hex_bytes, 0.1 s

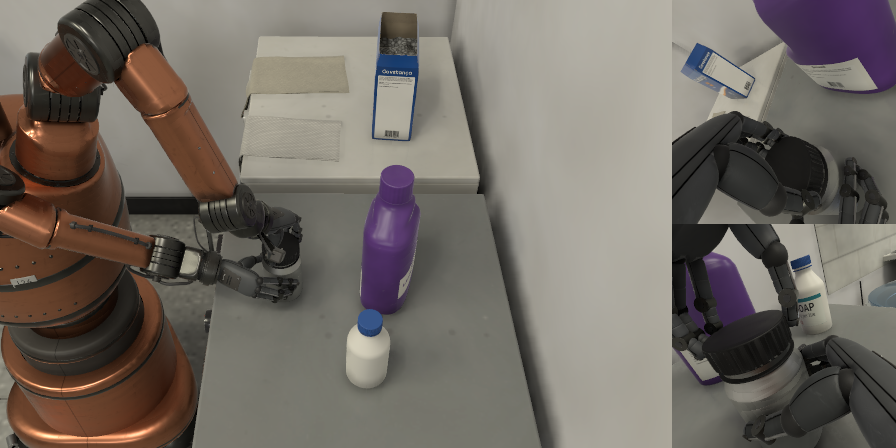R -98 973 784, 75 38 55, 59 0 -81, 70, tips 12 0 105, 17 84 106, 3 81 105, -10 79 102. L -87 907 778, 0 100 1, -58 0 -82, 60, tips 12 -5 105, 17 -77 107, 4 -79 105, -11 -77 103. Camera 1033, 1 73 68, 100 -1 0

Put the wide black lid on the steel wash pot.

80080080080080080051A8008008008008008008008008008008008008018078018018029496FC800800800800800800800800800800800800
